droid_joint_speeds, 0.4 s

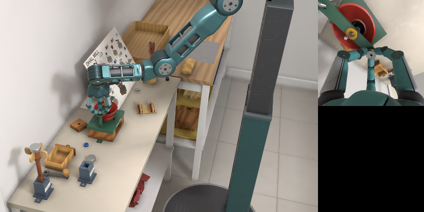R joints -27 35 57 -42 -97 -84, 540 147 160, 2 -3 -100, -30 95 -3, 19, tips 0 -18 152, 16 9 152, -15 9 151. Torso joints 837. Base. Camera -31 1494 1229, 18 -79 -58, -97 -25 4

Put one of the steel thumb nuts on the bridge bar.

[0.07, 0.43, -0.84, 0.34, -0.32, 1.18, 0.97, 0.000, 0.000, 0.000, 0.000, 0.000, 0.000, 0.000, 0.000, 0.000, 0.000, 0.000, 0.000, 0.000]
